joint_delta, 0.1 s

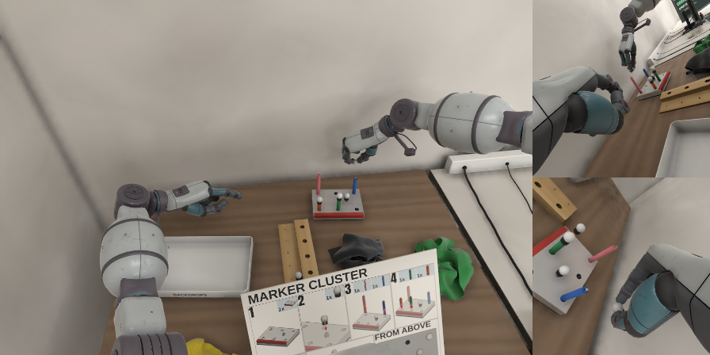R joints 88 36 -92 60 115 -34 -76, 915 -223 126, 38 -6 -92, 28 96 5, 4, tips 20 39 153, 24 74 155, 9 55 84. L joints 55 26 -16 54 96 -77 -83, 824 250 121, 16 -47 -87, -27 83 -49, 0, tips 44 -96 117, 40 -136 150, 8 -50 80. Torso joints 531. Base. Camera 28 240 931, 73 -14 -66, -24 -97 -6

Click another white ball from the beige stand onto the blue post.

R528508470525480493595496t500506499i501494499m500501497 L500500500500500500501500t500500500i500500500m500500500 B500500500
